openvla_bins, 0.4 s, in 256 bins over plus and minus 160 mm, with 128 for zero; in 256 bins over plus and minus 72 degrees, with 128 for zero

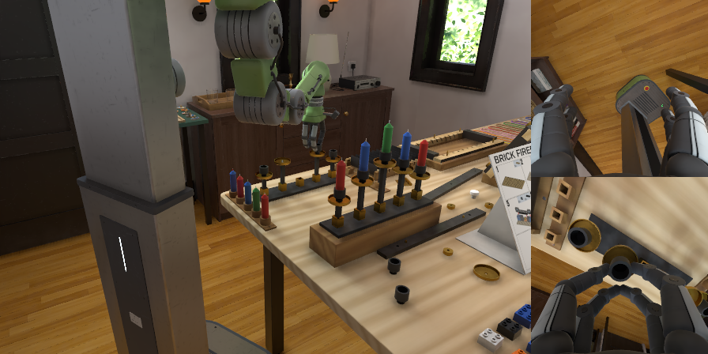R 173 -115 1394, 1 92 39, -46 35 -81, 23, tips 18 -18 146, 18 21 146, -18 5 145, -18 -5 145. L -540 -58 1351, 2 92 39, 99 -8 14, 126, tips 18 74 147, 18 -74 147, -18 -74 147, -18 74 147. Base. Camera 599, -2 -92 -40

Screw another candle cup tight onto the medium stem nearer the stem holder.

138 125 133 130 207 162 16 128 128 128 128 128 128 128 128 128 128 128 128 128 128 128 128 128 128 255 128 128 128 128 128 128 128 128 128 128 128 128 128 128 128
